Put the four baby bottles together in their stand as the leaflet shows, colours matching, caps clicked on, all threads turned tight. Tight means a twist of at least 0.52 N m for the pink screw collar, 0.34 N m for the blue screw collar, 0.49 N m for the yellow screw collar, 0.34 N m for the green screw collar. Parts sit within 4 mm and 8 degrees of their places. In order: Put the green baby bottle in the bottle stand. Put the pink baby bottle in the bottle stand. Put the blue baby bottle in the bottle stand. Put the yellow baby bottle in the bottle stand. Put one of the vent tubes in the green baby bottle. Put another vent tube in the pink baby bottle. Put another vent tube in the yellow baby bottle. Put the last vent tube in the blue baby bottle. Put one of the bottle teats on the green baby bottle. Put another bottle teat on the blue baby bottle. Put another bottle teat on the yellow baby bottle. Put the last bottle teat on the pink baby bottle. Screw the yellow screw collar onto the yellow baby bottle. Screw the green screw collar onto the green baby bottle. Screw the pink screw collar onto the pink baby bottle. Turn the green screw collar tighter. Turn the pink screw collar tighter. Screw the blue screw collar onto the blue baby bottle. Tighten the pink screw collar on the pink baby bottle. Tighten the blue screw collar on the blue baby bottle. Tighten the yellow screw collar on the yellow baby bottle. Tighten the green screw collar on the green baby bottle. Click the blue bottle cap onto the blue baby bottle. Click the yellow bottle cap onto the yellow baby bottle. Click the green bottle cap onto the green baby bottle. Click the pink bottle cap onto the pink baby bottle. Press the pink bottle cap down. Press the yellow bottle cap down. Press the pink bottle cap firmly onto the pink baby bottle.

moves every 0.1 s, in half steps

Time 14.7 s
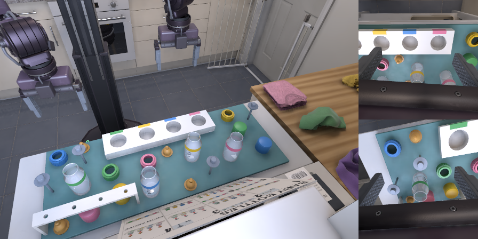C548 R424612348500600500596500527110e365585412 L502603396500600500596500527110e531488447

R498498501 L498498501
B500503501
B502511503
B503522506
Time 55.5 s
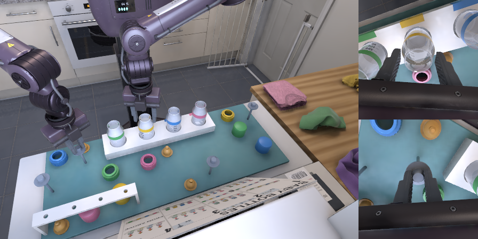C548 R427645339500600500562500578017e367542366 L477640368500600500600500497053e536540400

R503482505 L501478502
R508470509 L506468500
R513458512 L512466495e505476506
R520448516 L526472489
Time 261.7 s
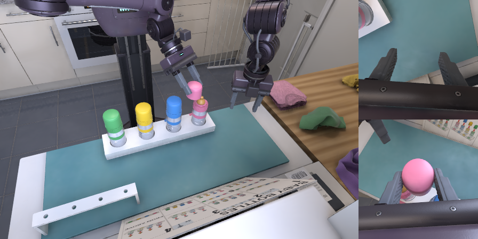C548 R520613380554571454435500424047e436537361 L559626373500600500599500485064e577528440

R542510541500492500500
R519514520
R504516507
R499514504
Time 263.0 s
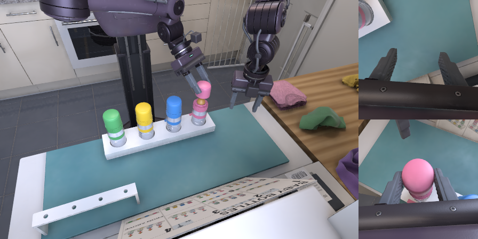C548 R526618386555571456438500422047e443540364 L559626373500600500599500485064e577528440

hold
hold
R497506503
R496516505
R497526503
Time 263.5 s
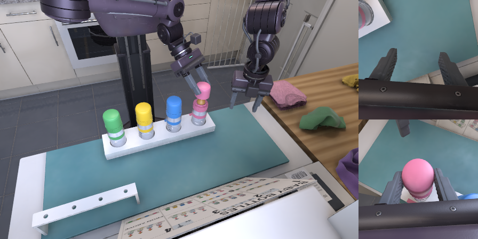C548 R526620386555571456438500422047e444541364 L559626373500600500599500485064e577528440

R497532503
R498534501
R498530501
R496520501
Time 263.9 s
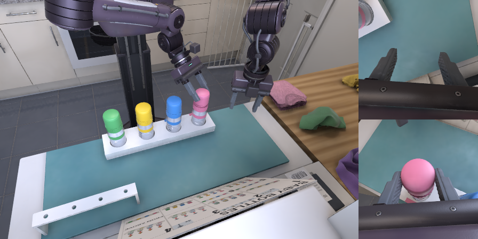C548 R526627386555571456438500422049e445545364 L559626373500600500599500485064e577528440

R497512503
R497514503
R498514501
R498518501
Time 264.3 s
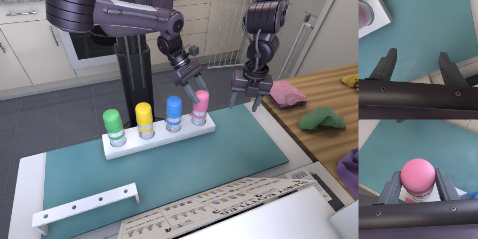C548 R526629386556570455438500422051e445546364 L559626373500600500599500485064e577528440

R498520501
R498522501
R498520501
R497510503
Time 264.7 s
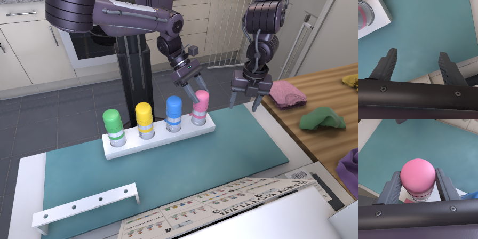C548 R526629386556569455438500422051e445547364 L559626373500600500599500485064e577528439

R497500503
R498494501
R495490503
R494488505
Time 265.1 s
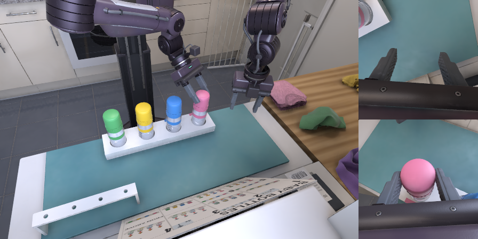C548 R526628386555571456438500422051e445546364 L559627373500600500599500485064e577528440

hold
hold
hold
R500502500
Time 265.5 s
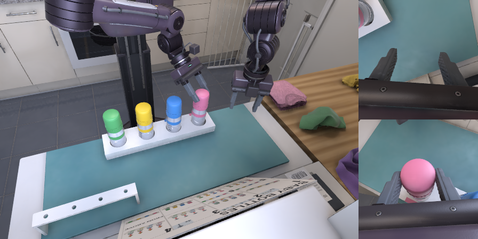C548 R526627386555571456438500422051e445546364 L559626373500600500599500485064e577528440

R502504499
hold
R498502501
R498504501
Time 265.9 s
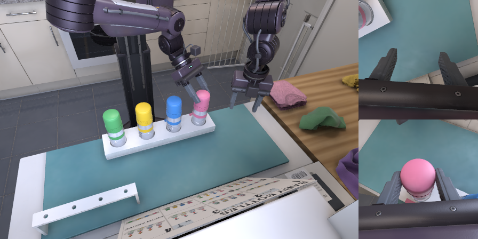C548 R527628386555571456438500422051e445546364 L559626373500600500599500485064e577528440

R498504501
R498504501
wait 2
R498504499500500500513
hold
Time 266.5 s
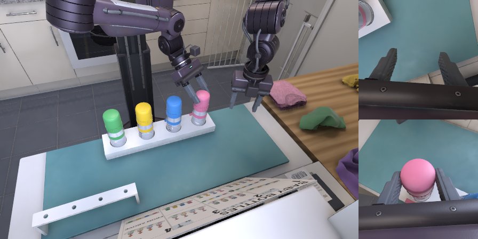C548 R527628386555571456438500422051e445546364 L559626373500600500599500485064e577528439

hold
hold
hold
hold
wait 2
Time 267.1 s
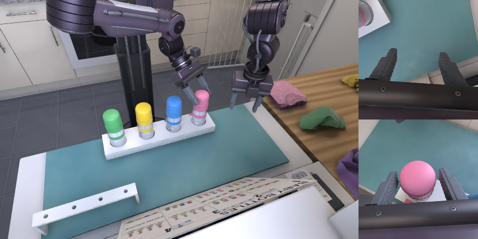C548 R527629386555571456438500422064e445547364 L559627373500600500599500485064e577528440

R496490505
R497478503
R498462501e498476499
R498446501
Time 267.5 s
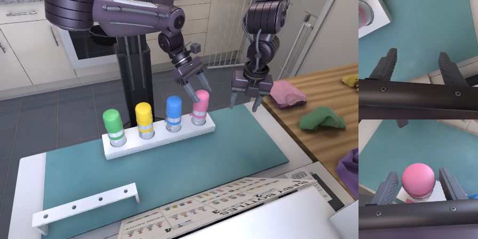C548 R527625386555571456438500422064e445544364 L559626373500600500599500485064e577528440

R497432503
R498422501e490442505
R498422501e492422514
R497434503e491426518
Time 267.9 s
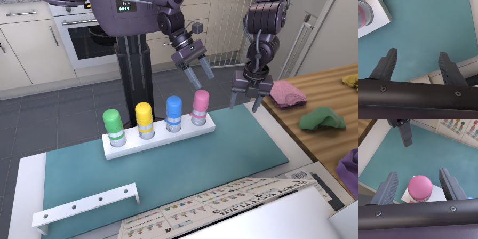C548 R527609386555571456438500422064e443531366 L559626373500600500599500485064e577528439

R497452503e490448514
R498470501e492474506
R498484499
hold
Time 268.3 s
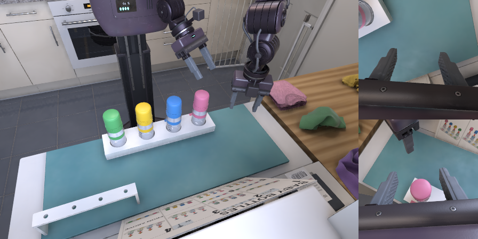C548 R527602386555571456438500422064e442524368 L559626373500600500599500485064e577528439

hold
hold
hold
R482502497503500503506 L488494507500500500506
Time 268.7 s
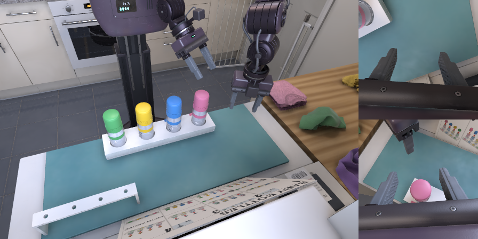C548 R526602386555571456438500422064e442524368 L559626373500600500599500485064e577528439

R465508490507500506500 L476488512
R441514481514500517500 L460482515
R420522473520500525500 L448476520
R406526466525500530500 L440472526
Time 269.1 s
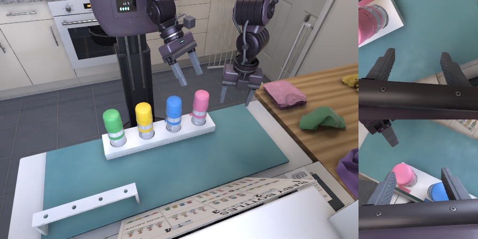C548 R513606381544583465438500422070e430525362 L550622377500600500599500485070e577526441

R398528464527500535500e416508475 L433470528
R396528465529500538500e422486490 L431476530
R396528465529500536500e428490496 L433484530500500500500
R397526466527500535500e441488502 L433490528
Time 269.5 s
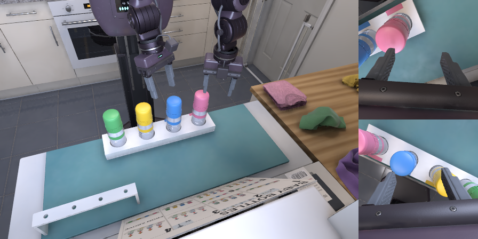C548 R490612372519597485438500422070e412525359 L535618383500600500599500485070e576524441

R403526469526500533500e458484507 L438496526
R431524478520502525500 L453502520
R460524488513502518500 L469508514
R478522496507500512500 L483508510
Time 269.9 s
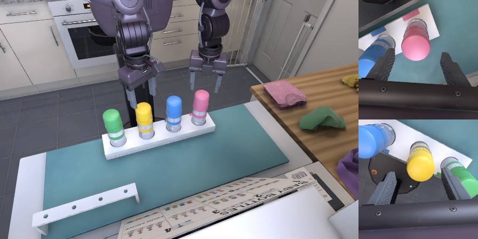C548 R477618368502600499438500422070e406524359 L526619387500600500599500485070e574524437

R490516499504500507500 L492506506
Le495496494
L497500503
hold
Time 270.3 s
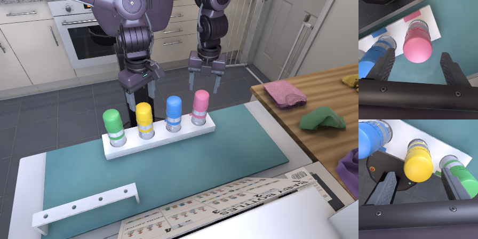C548 R476619368500600500437500422070e407524359 L525620387500600500599500485070e573523437

R498500501
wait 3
R499498502
hold
hold
R499506502 L498506501
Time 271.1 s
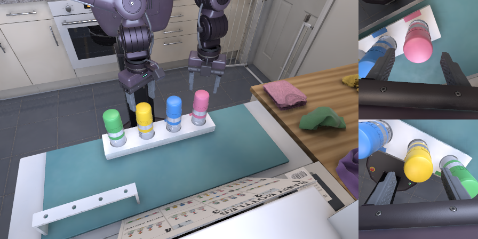C548 R476619368500600500437500422070e408525359 L525620387500600500599500485070e573523437

R498516501 L498514501
R498526501 L498524501
R498534501 L499532502
R497536503 L499534502
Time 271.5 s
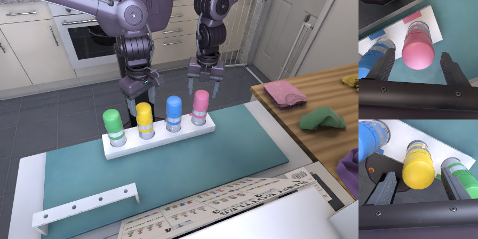C548 R476626368500600500437500422070e409528357 L525626387500600500599500485070e574526435

R499530502 L498530501
R499520502 L498520501
R498510501 L499512504
R497504503
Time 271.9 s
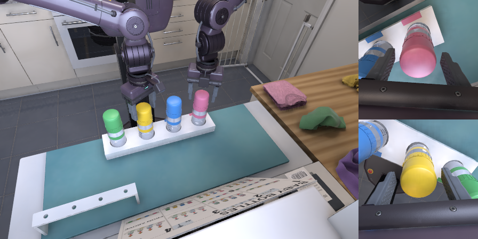C548 R476630368500600500438500422070e410530357 L525630387500600500599500485070e574529433

hold
L498498501
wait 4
L498498501
hold
hold
R498498501500500500460 L498500501500500500460
R498498501500500500460 L498500501500500500460
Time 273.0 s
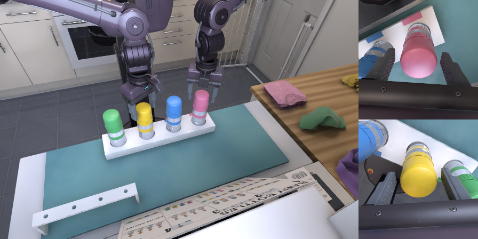C548 R476630368500600500437500422070e410530357 L525630387500600500599500485070e574529433

R499500502500500500460 L498498501500500500460
R499500502 L499498502500500500460
L499498502500500500460
R498498501500500500460 L498498501500500500490
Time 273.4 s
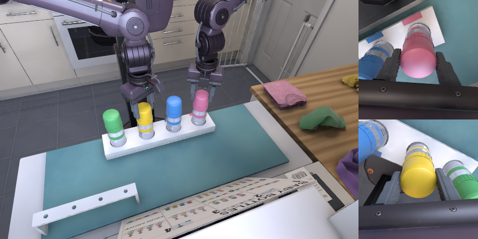C548 R476630368500600500437500422051e410531357 L525630387500600500599500485051e574529433

R498498501500500500490 L498498501498500499490
R498498501500500500490 L498498501498500499490
R499498502500500500490
R498496501 L499496502
R498492501 L499494502
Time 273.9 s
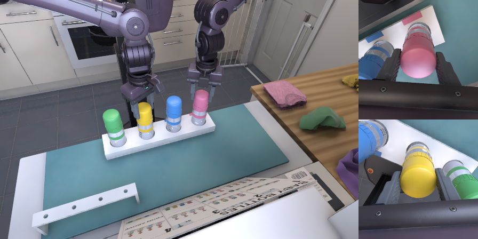C548 R476630368500600500438500422051e410530357 L525630387500600500599500485051e574529433

R498492501 L498492501
R498494501 L497492503
hold
hold
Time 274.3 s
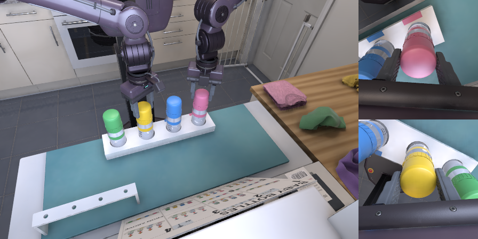C548 R476629368500600500438500422051e410530357 L525629387500600500599500485051e574528434

hold
R501500502 L500500500
R503502503 L500502500
R501502502 L499502502
R499504502 L499502502
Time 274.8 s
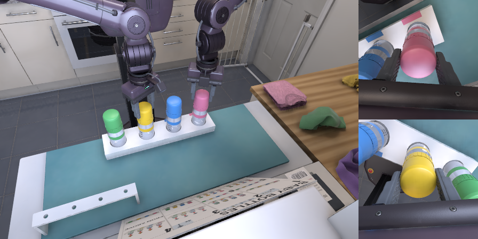C548 R477630368500600500438500422051e410530357 L525630387500600500599500485051e574529433

R499504504 L499504502
R499504504 L498504501
R498502501
hold
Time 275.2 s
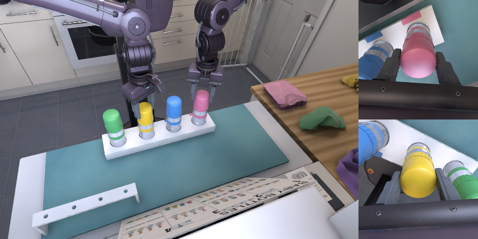C548 R477630368500600500438500422051e411531357 L525630387500600500599500485051e574529433

hold
R499502502500500500513 L499502502500500500513
Le495494496
hold
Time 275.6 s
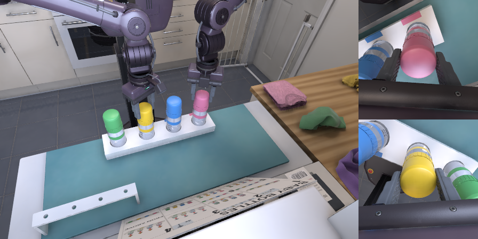C548 R477630368500600500438500422051e411531357 L526630387500600500599500485055e573528433

R498502501
hold
hold
R497496503 L497496503
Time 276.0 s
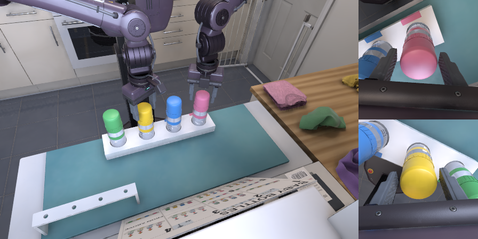C548 R477631368500600500438500422064e411531357 L526631387500600500599500485064e573528433

R497486503 L497486503
R499472502 L498472501
R499454502e493472508 L498454501
R498438501 L499438502
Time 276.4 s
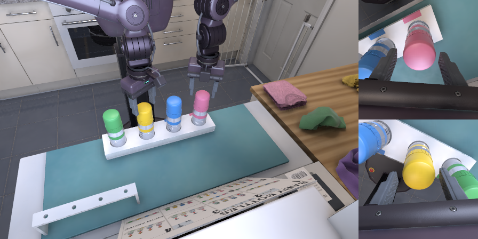C548 R477623368500600500438500422064e409527358 L525623387500600499599500485064e574526435

R498426501e487458515 L499424502
R499422502e489442524 L497422503
R498428501e492444527 L498430501e487458517
R497442503e493454523 L498442501e483456514
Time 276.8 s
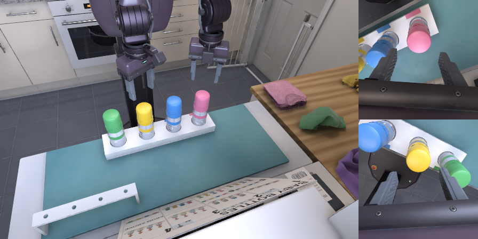C548 R477607368500600500438500422064e406516362 L526607387500600499599500485064e573518441

R499462502e497466518 L498460501e487470509
R499478502e500478513 L498478501
Re500490506 L500492500
L500496500
